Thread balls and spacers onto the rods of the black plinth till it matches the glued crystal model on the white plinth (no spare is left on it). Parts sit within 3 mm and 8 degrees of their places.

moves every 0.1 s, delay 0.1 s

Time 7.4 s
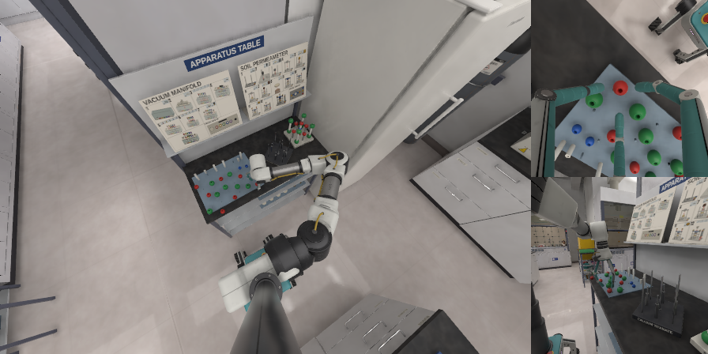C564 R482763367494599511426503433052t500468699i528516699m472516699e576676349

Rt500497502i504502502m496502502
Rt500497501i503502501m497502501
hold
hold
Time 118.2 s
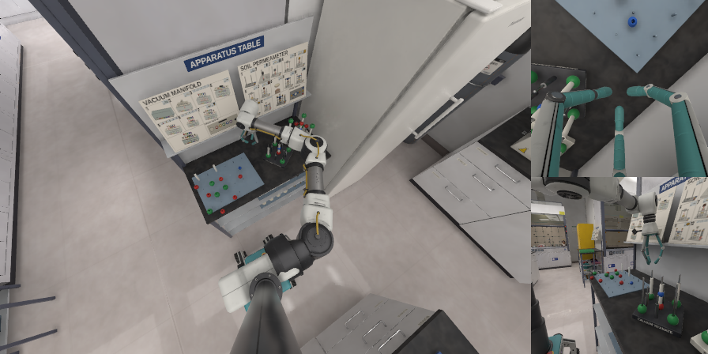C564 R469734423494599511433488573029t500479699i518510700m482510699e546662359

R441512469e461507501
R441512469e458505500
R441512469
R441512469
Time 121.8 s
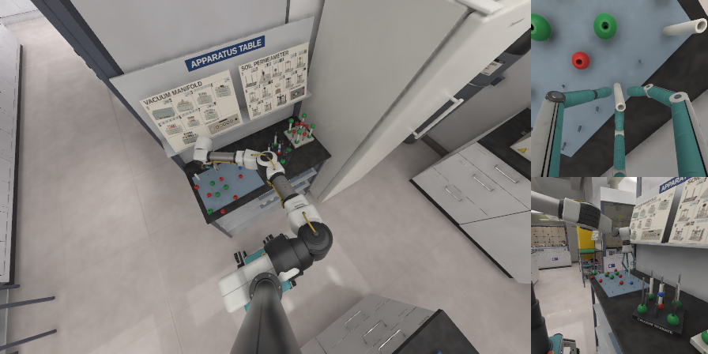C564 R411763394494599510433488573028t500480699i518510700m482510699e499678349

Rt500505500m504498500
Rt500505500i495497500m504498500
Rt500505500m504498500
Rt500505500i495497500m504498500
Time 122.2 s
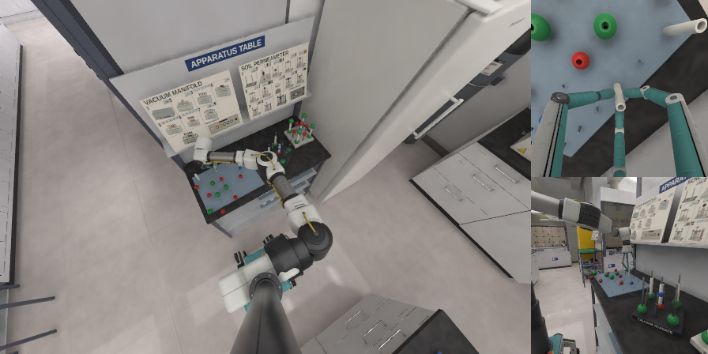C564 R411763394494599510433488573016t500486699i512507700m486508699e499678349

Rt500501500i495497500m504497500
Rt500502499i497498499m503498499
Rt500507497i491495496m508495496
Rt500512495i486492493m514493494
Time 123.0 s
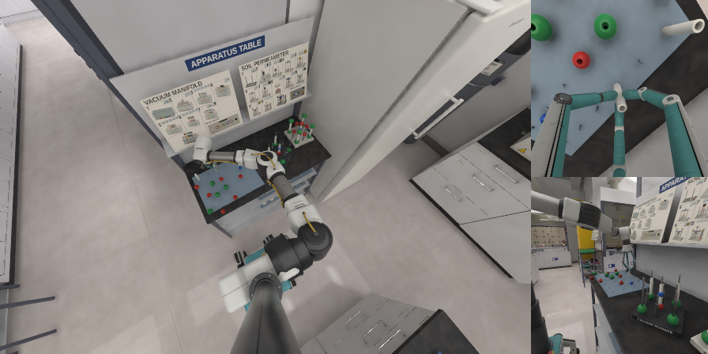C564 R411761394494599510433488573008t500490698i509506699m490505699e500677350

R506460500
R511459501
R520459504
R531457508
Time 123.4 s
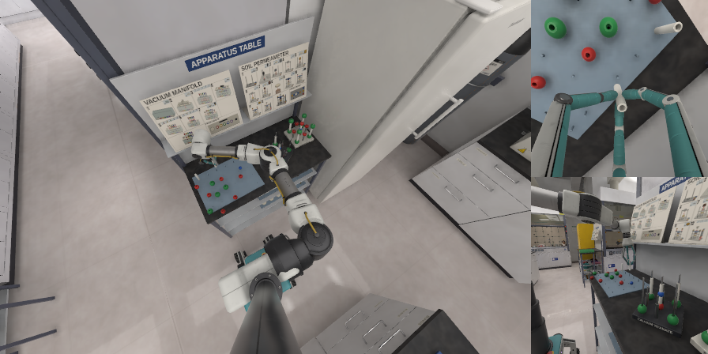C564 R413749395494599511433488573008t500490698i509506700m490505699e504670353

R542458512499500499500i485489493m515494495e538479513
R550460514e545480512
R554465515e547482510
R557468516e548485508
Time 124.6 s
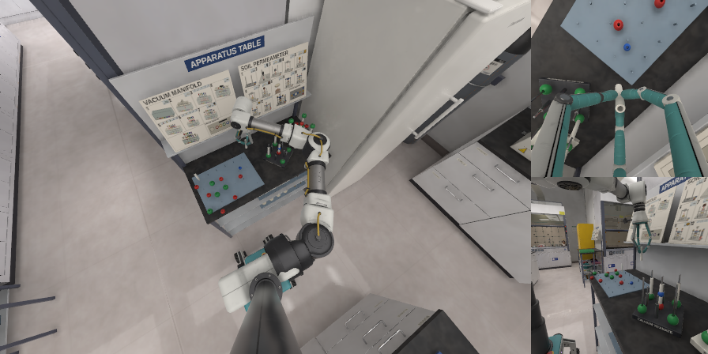C564 R469718412494599508433490573009t500490699i508505699m489506699e552656358

R563496518499500499500
R564498518i490494496m512494495
R564499518499501498500e533498488
R564498518
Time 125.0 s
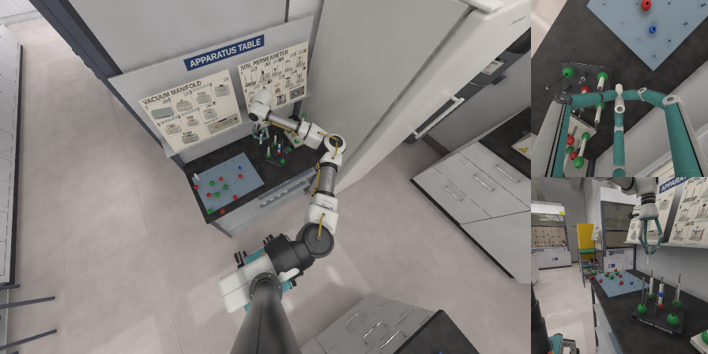C564 R492717419495600507433491574009t500490699i508505699m488506699e566655355

R564498518t500508497i488494495m513493495
R564498518
R563499518500500499500
R561499517i487494495
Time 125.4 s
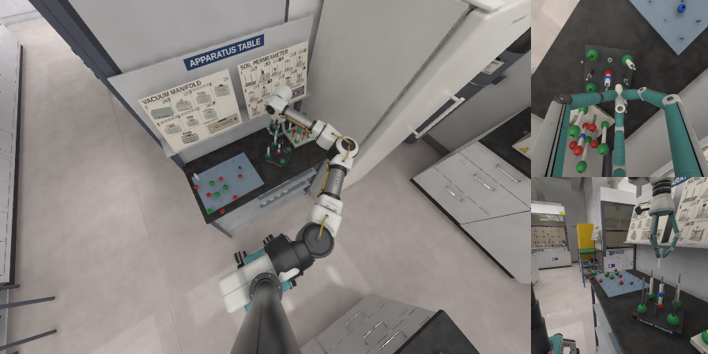C564 R515716426496600506433493574008t500490699i508505699m489506699e576654351

R552500515e513499493
R540502511500500499500e507498497
R525502506
R512501502
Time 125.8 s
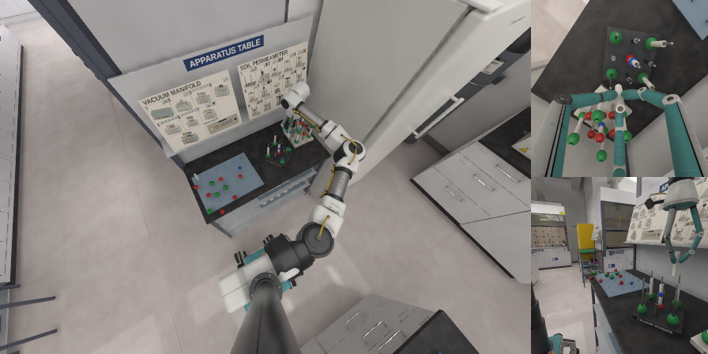C564 R535718433497600506433494574008t500490699i508505699m489506699e582655347

hold
hold
hold
R499499498
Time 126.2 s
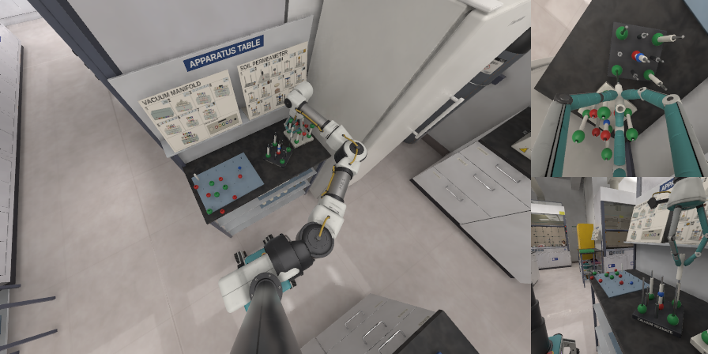C564 R537718434497600506433494574008t500490699i508505699m489506699e582655347

hold
hold
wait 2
R498504497
R498510496501500500500
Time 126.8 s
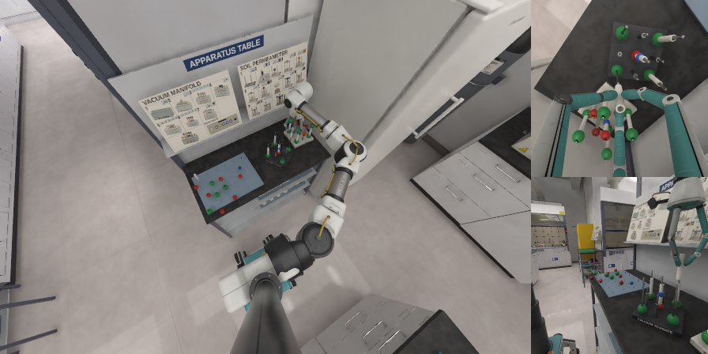C564 R537719434497600506433494574008t500490699i508505699m489506699e582655347

R498513496502500500500
R499512497
R499512497
R500514498i487495496m514492495
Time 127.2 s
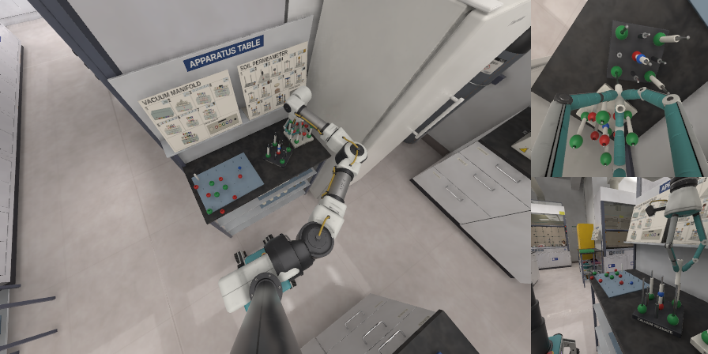C564 R537724433497600508433492574008t500490699i508505699m489506699e583657346

R500523499
R500532498
R499540498
R499543498i486494494m514491494
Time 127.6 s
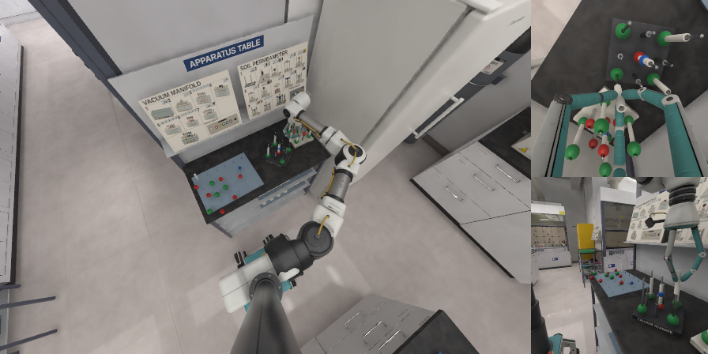C564 R537733433497600507433493574009t500490699i508505700m489506699e584659346

R499542498t500508498
R499538498t500509497e495511502
R499529498i486494494m515491493
R499519498m516491493
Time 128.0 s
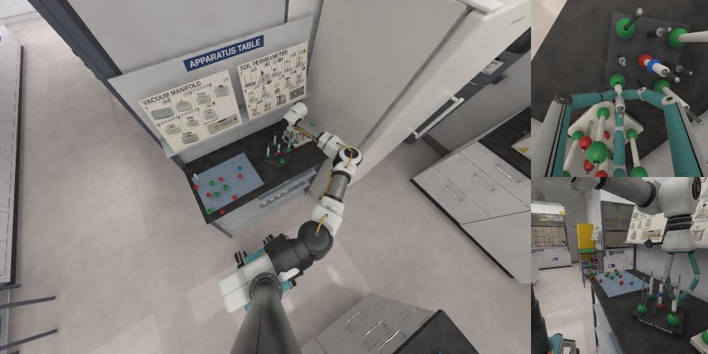C564 R537748433497600507433493574008t500490699i508505699m489506699e583665346

R500509498t500510497
Ri485494494
hold
hold
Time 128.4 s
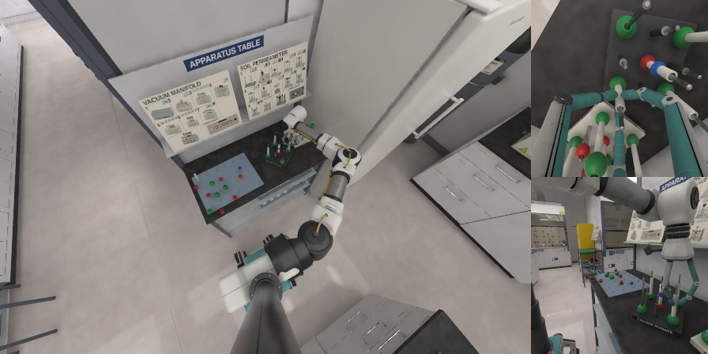C564 R537752433497600508433492574008t500490699i508505699m489506699e582666347

R499499499t500507498i489495496m513493495
Rt500502500i496498499m504498499
R499498499t500499500i501500500m499500500
R499496499t500499500i501501500m499501500
R500488499t500498500i501501500m499501500
R499476498t500498500i502501500m498501500
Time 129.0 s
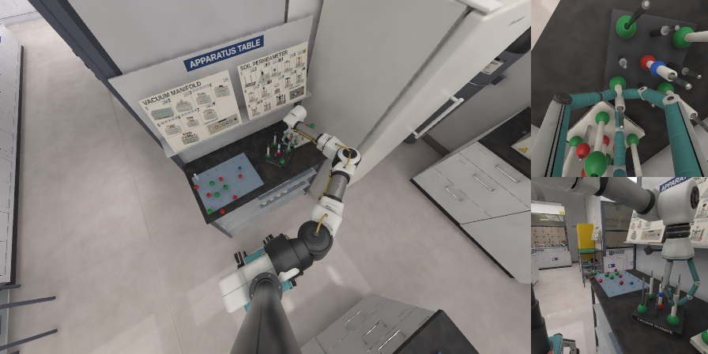C564 R537751433497600507433493574013t500488699i510505699m487507699e582666346

R500460498t500494500i506504500m495503500
R498449497t500493500i507505500m494503500
R492445495t500494500i506504500m497502500
R483446493t500497500
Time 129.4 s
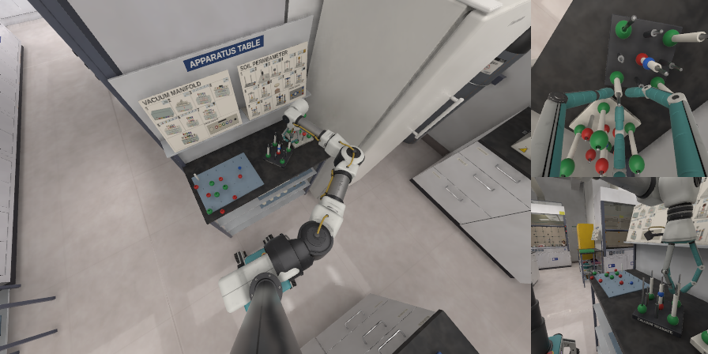C564 R536738433497600508433492574026t500481699i516509699m482510700e584662346

R468455487e490486507
R453466482500500500500e487490507
R443477478e483492509
R439483477500500501500
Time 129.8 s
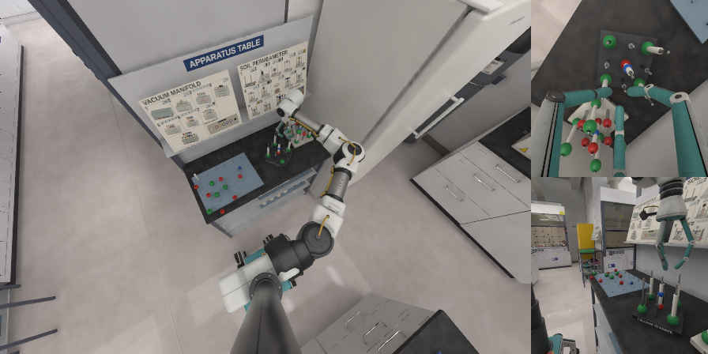C564 R524723429497600508433492574028t500480699i518511699m482510700e581657348

R438488476
R438490476
R438493476
R437495476501500501500e470500512
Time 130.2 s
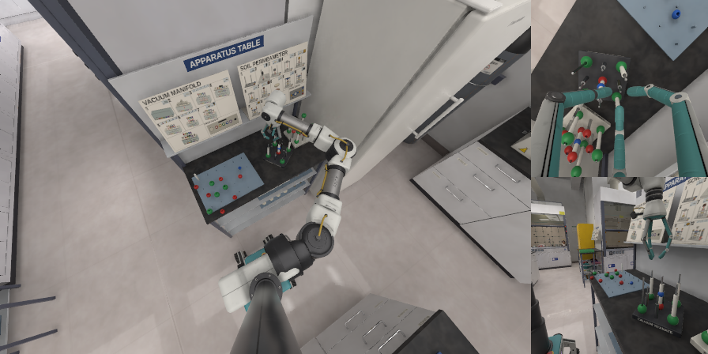C564 R500719420496600508433491574028t500480699i518511699m482510700e571656353

R437497476e469498511
R438497476
R438498476
R438498476
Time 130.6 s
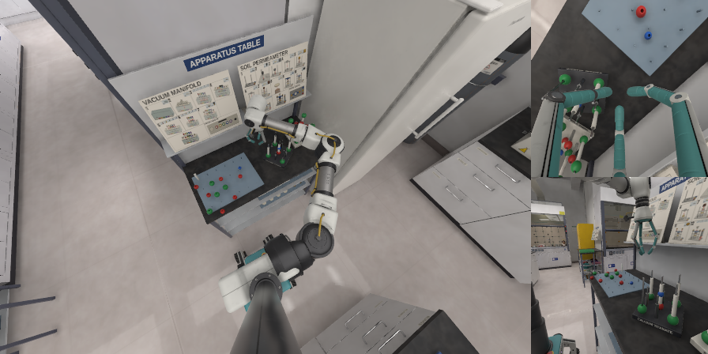C564 R481718413496599509433490574028t500480699i518511699m482510700e562655356

R437499476
R438499476
R438499476501500501500e455498505
R438499476
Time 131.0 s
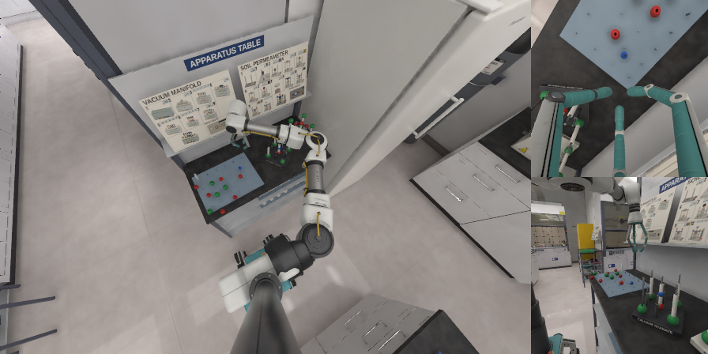C564 R459718405496600509433491574028t500480699i518511699m482510700e546656359

R438498476
R437498476
R437499476
R438501476e448499492
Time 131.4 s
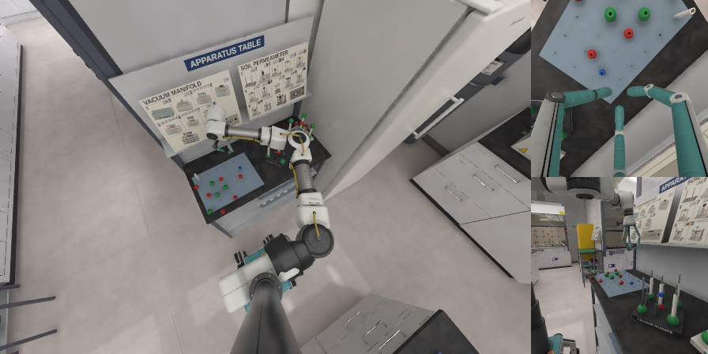C564 R437718397495599510433490574028t500480699i518511699m482510700e529655359

R438504476501499501500
R439508476
R441515477
R444521478501500501500
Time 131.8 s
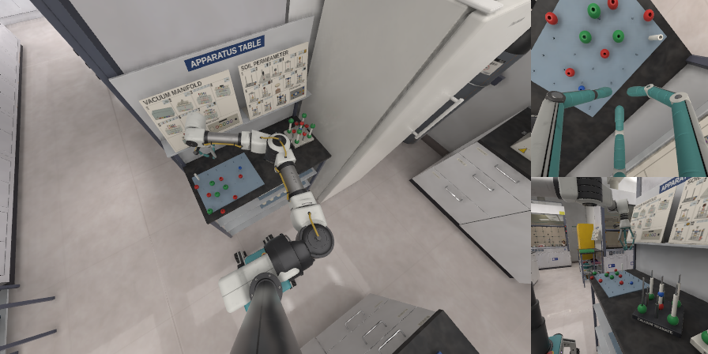C564 R415720389495599510433489573028t500480699i518511699m482510700e509656356

R450525481
R455529482e458513478
R460532484e460513477
R464535486
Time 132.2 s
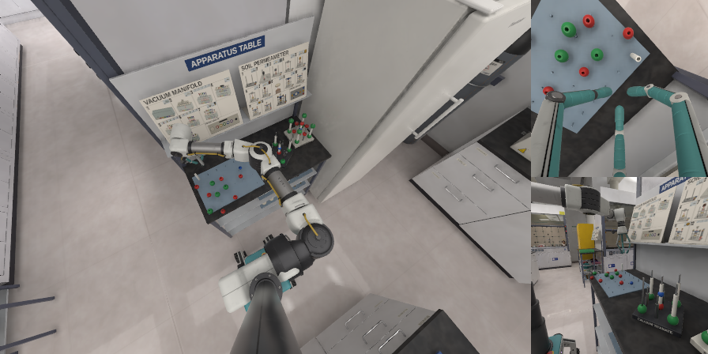C564 R398730382495599510433489573028t500480699i518511699m482510700e492660348

R467539487
R471540488
R477535490
R483526492
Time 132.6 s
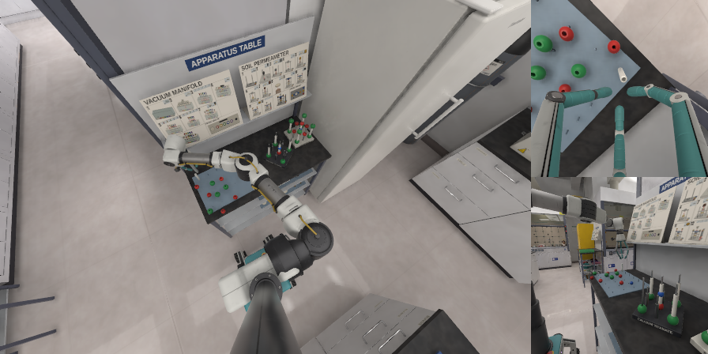C564 R386744378495599510433489573028t500480699i518511699m482510700e478666339

R491515495
hold
hold
hold
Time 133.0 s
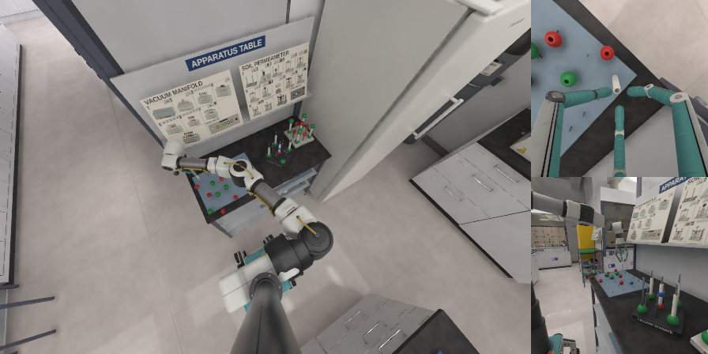C564 R383750377494599510433488573028t500480699i518511699m482510700e473670334

hold
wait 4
R502506497
R502514497
R502523497
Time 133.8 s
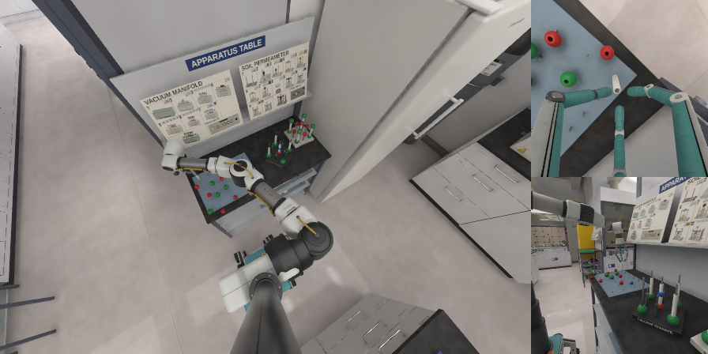C564 R383750377494599511433488573028t500480699i518511699m482510700e473670334

R501526497
R500526497
R501521498
R501513499
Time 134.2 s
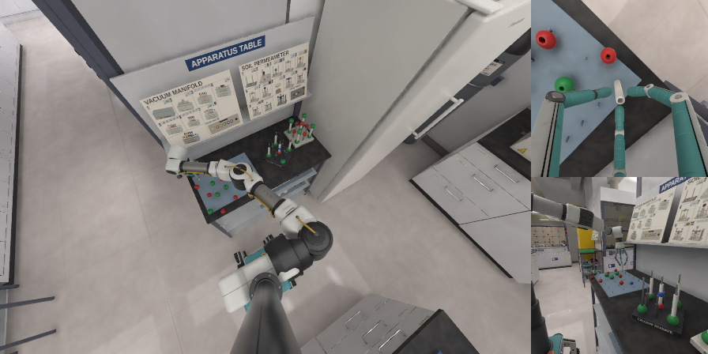C564 R384760377494599510433488573028t500480699i518511699m482510700e472675332

hold
hold
hold
Rt500502500i498498500m502498500
Rt500505500i496497500m504497500
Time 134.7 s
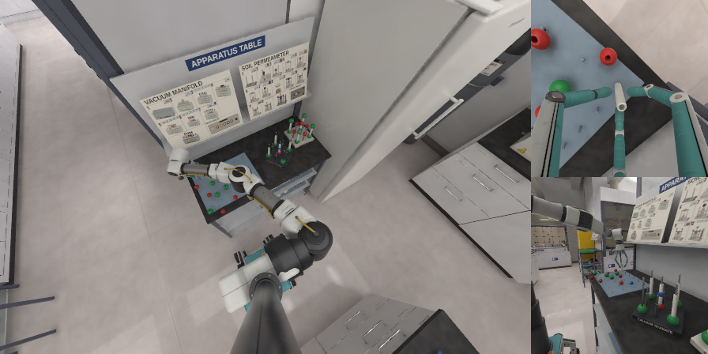C564 R384763377494599510433488573028t500480699i518511699m482510700e471677330

Rm504497500
Rt500505500i496498500m505498500
Rt500505500i496498500m505498500
Rt500505500i496498500m504498500
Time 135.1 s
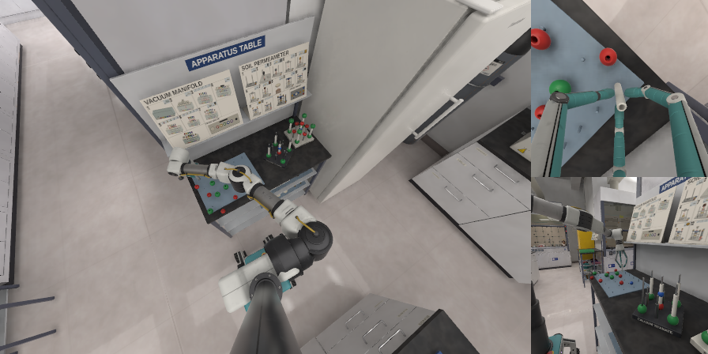C564 R384763377494599510433488573016t500486699i513507699m488507700e471677330

Rt500505500i496498500m504497500
Rt500499500i499500500m501499500
Rt500504498i494496497m506496497
Rt500509497i488493495m512493495
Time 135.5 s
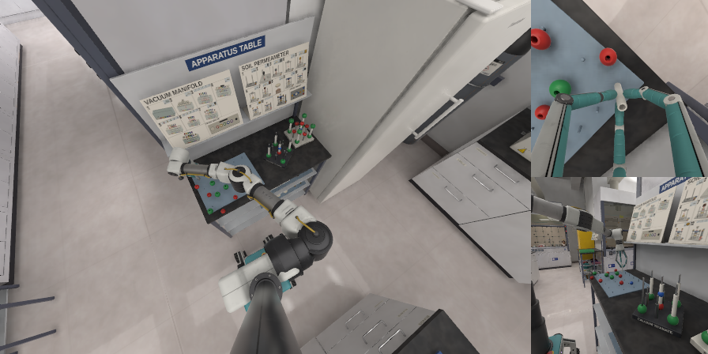C564 R384763377494599510433488573011t500489700i511507700m490506700e471677330

R500497498t500513495i484491493m516492493
R500488498
R501478498i485490493e504487507
R506468499t500510497i484490493
